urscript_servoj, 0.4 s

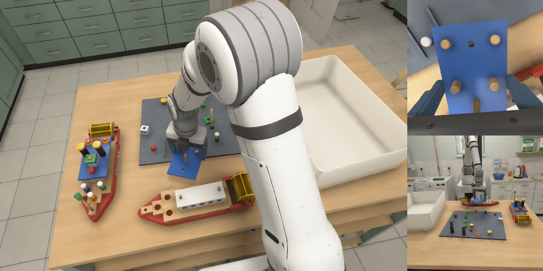R joints -18 31 116 3 33 41, 512 149 112, 1 3 -100, -43 -90 -3, 91. Torso joints 568. Base. Camera 49 156 796, 60 -8 -79, -18 -98 -5
servoj([-0.3075, 0.5351, 2.0209, 0.0454, 0.5694, 0.7146])
rq_move(43)
set_torso([0.568])
set_base([0.000, 0.000, 0.0000])

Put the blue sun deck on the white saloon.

servoj([-0.3278, 0.4719, 2.1193, 0.0204, 0.5336, 1.0713])
rq_move(75)
